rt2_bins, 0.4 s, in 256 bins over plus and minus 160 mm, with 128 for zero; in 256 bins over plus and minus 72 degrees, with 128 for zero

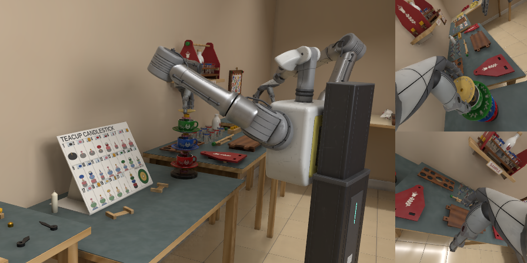R 502 -487 331, 0 0 -100, 100 0 0, 104, tips 9 -10 133, 25 112 135, 7 113 135, -11 113 131. L 641 -37 322, -6 -6 -100, -50 87 -2, 75, tips 11 -3 134, 25 -92 136, 6 -96 135, -11 -92 131. Base. Camera -585 1363 570, 63 -76 -19, -76 -65 5

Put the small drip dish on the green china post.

0 128 128 128 128 128 128 0 128 128 128 128 128 128 128 128 128 128 128 128 128 128 124 128 128 128 106 128 128 128 128 128 128 128 128 128 128 128 128 128 128 128
